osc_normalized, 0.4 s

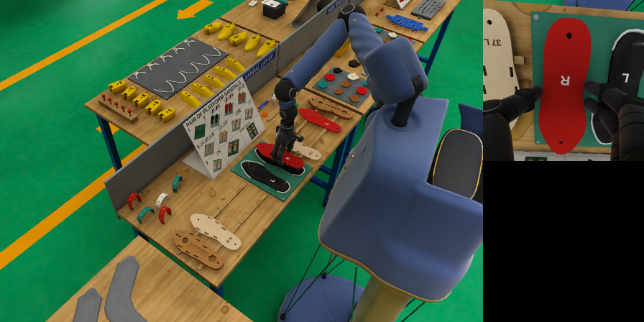R 477 -327 66, -1 1 -100, 17 99 1, 65, tips 0 -44 176, 15 42 178, -15 44 178. Base. Camera 52 930 1484, 30 -59 -74, -89 -46 0

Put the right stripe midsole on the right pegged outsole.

[-0.007, -0.003, -0.019, -0.013, -0.043, 0.008, 0.35, 0.000, 0.043, -0.010, 0.000, -0.029, -0.003, 0.000, -0.032, -0.009, 0.000, 0.000, -0.001]
